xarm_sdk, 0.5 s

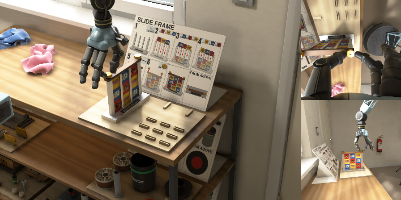R 511 -264 223, 1 -1 -100, -98 20 -1, 21, tips 0 -23 176, 30 94 177, 0 21 178, -30 95 176. Camera -780 -1180 1075, 73 42 -53, 48 -88 -3
arm.set_servo_cartesian([511.1, -264.2, 222.5, -179.6, -0.2, -101.7])
arm.set_gripper_position(117)
arm.move_thumb(0.0, -23.3, 176.1)
arm.move_index(30.3, 94.4, 176.5)
arm.move_middle(0.0, 21.0, 178.3)
arm.move_ring(-30.3, 94.5, 175.8)

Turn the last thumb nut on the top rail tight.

arm.set_servo_cartesian([512.2, -265.1, 223.4, -179.6, -0.3, -50.2])
arm.set_gripper_position(188)
arm.move_thumb(0.0, -29.7, 176.1)
arm.move_index(30.3, 111.5, 167.4)
arm.move_middle(0.0, 27.5, 178.7)
arm.move_ring(-30.3, 109.8, 167.6)
